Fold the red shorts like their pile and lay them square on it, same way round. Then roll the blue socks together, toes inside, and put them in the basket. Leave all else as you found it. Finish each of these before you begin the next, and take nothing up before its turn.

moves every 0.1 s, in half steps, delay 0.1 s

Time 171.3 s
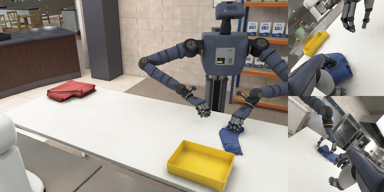C524 R587681582531588465559453434038t515520624i521573626m504573625r487574622l472576609e498619657 L628690560489599493584513553075t515498624i521408625m504408625r487408621l473409608e731643602

L502496502
hold
hold
hold
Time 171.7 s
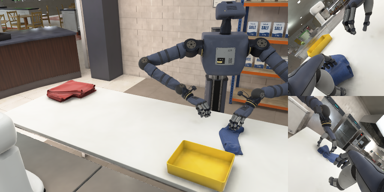C524 R587681582531588465559453434038t515520624i521573626m504573625r487574622l472576609e498619657 L628689560484598490583519553075t515498624i521408626m504408625r487408621l473409608e732644604

hold
L502500502498500502500t500494500i500504500m500505500r500506500l500506501
L506500503496500504500l500506501
L507500505497500506500t500494500i500504500m500505500r500505500l500504500
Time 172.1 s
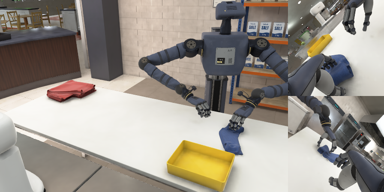C524 R587681582531588465559453434038t515520624i521573626m504573625r487574622l472576609e498619657 L629689560482598488582521553067t515494624i521411625m504412625r487413621l473416610e733644605

L507498505497498506500t500495500i500504500m500505500r500505500l499499499
L507500505496500504500t499495500i500504500m500505500r500505500l499497498
L507500505496500504500t499495500i500505500m500505500r500505500l499494498
L507500505497500506500t500496500i500505500m500505500r500505500l499492498
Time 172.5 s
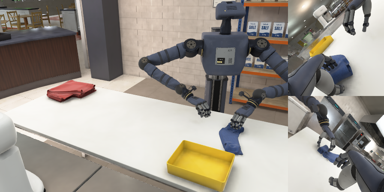C524 R587681582531588465559453434038t515520624i521573626m504573625r487574622l472576609e498619657 L630689561478596486581526552055t515487624i521417625m504418625r487419621l474417611e736645608

L508500503497500506500t500496500i500505500m500505500r500505500l499492498
L508500503497500506500t500496500i500505500m500505500r500505500
L507500505497500506500t500496500i500505500m500505500r500505500
L507500505495500507500t500496500i500505500m500505500r500505500
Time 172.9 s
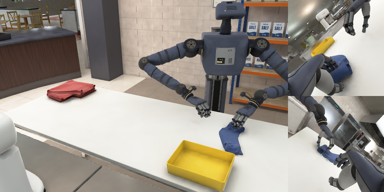C524 R587681582531588465559453434038t515520624i521573626m504573625r487574622l472576609e498619657 L632689562473595483580532551044t515483624i521423626m504425625r487425621l472410609e738645611

L507500505495500507500t500496500i500505500m500505500r500505500
L507502505495500507500i500505500m500505500r500505500
L507502505495500509500t500497500i500506500m500505500r500505500
L509502505495500509500t500497500i500506500m500505500r500505500
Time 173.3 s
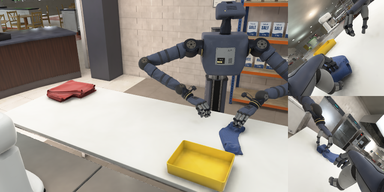C524 R587681582531588465559453434038t515520624i521573626m504573625r487574622l472576609e498619657 L633689563469593480578537550035t515479624i521429626m504430625r487431621l472410609e741646615

L508500503495500509500t500497500i500506500m500505500r500505500
L507502505493500511500t500497500i500506500m500505500r500505500
L507502505493500511500t500496500i500506500m500505500r500505500
L509502505491500513500i500506500m500505500r500505500
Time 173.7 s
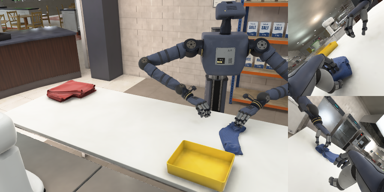C524 R587681582531588465559453434038t515520624i521573626m504573625r487574622l472576609e498619657 L634689564462589475575545548024t515475624i521436626m504436625r487437621l472410609e743648619

L508504503491500513500t500497500i500506500m500505500r500505500
L506504503495500509500t500496500i500506500m500505500r500505500
Li500506499m500505500r500505500
Lt500497500i500507499m500505500r500505500
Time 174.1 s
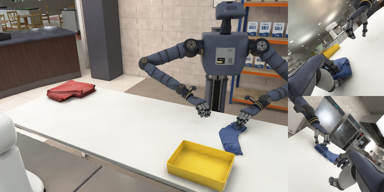C524 R587681582531588465559453434038t515520624i521573626m504573625r487574622l472576609e498619657 L635689564456585472572552546013t515471624i521444626m504442625r487443622l472410609e744649624

Lt500497500i500506500m500505500r500505500
Lt500497500m500505500r500505500
Lt499496500i500506499m500505500r500505500
Lt499496500m500506500r500505500
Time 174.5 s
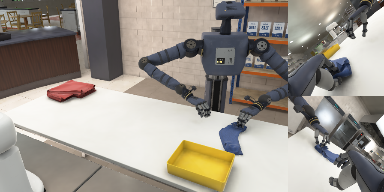C524 R587681582531588465559453434038t515520624i521573626m504573625r487574622l472576609e498619657 L635690564456585472572552546005t515469624i521449626m504448626r487449622l472410609e744649624

Lt500495500m500506500r500504500
Lt500494500
Lt500496499m500503498
L500500500t501490497i499506498m501505497
Lt501484495i499509497m501506497
Lt501481494i499510496m501506497
hold
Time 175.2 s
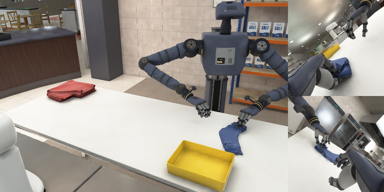C524 R587681582531588465559453434038t515520624i521573626m504573625r487574622l472576609e498619657 L635689564456585472572552546001t515467625i521451625m504452626r487453622l472410609e744649623

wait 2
L498492498505498491500
L496484496512498483500
R500500500 L493480495514498478500
L493482495514498478500e488472451
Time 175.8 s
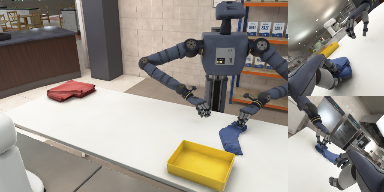C524 R587681582531588465559453434038t515520624i521573626m504573625r487574622l472576609e498619657 L635687563466591477576541550001t515467625i521451625m504452626r487453622l472410609e743646618

L494482497514498478500
L494482497514498480500
L494484497516498480500
L493486495516498478500
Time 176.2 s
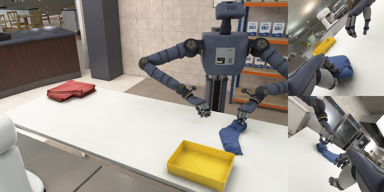C524 R587681582531588465559453434038t515520624i521573626m504573625r487574622l472576609e498619657 L634684563480597487580524555001t515467625i521451625m504452626r487453622l472410609e739641608

L493488493514498478500
L491490493514498480500
L491490493516496480500
L491490491516496480500
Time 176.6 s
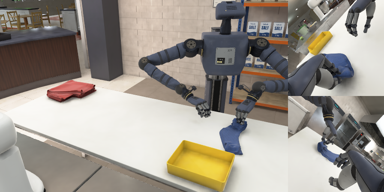C524 R587681582531588465559453434038t515520624i521573626m504573625r487574622l472576609e498619657 L633682562496600498581505558001t515467625i521451625m504452626r487453622l472410609e732639599

L489490491514496480500
L489492491514496480500
L489494491516496480500
L489494489516496478500
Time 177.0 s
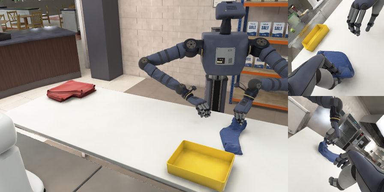C524 R587681582531588465559453434038t515520624i521573626m504573625r487574622l472576609e498619657 L631680561510599509579486560001t515467625i521452625m504452626r487453622l472410609e723636592

L489496489514496478500
L487496489514496480500
L487498489514496480500
L487500489514496480500
